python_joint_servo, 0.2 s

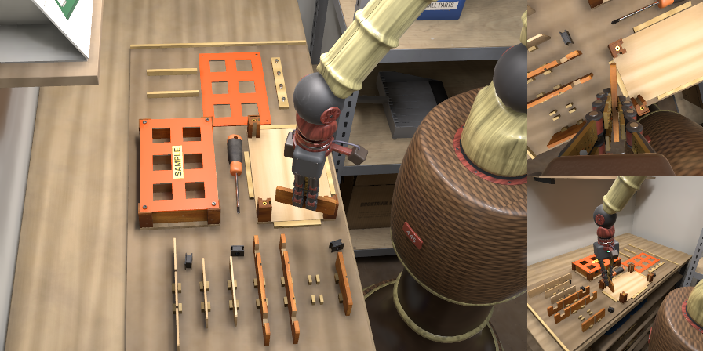R joints 9 -2 38 111 -7 37 41, 428 -85 131, -7 -6 -100, -70 -71 9, 7. Torso joints 298. Base. Camera 978 623 1208, -35 -55 -75, -87 48 5
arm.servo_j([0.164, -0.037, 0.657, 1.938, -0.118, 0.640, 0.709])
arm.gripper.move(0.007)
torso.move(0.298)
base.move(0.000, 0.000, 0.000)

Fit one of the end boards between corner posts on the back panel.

arm.servo_j([0.206, -0.038, 0.670, 1.959, -0.235, 0.588, 0.429])
arm.gripper.move(0.000)
